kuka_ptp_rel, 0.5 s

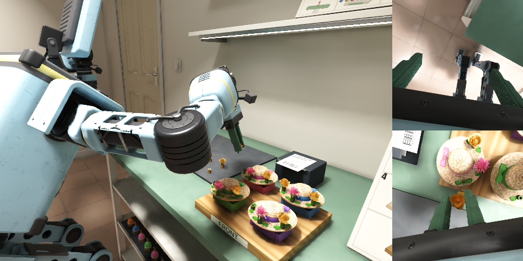R joints -1 92 54 113 77 -109 96, 419 -553 143, 7 -35 -93, -97 -23 1, 23. L joints 145 53 -73 129 -61 106 -98, 366 215 205, 0 0 -100, 0 -100 0, 110. Torso joints 257. Base. Camera -188 -855 407, 75 58 -31, 61 -79 0

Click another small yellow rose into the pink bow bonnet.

R: PTP_REL {A1 -0.36, A2 -2.71, A3 -0.78, A4 -1.00, A5 -2.94, A6 1.26, A7 -3.12}
R: GRIP(0.4)
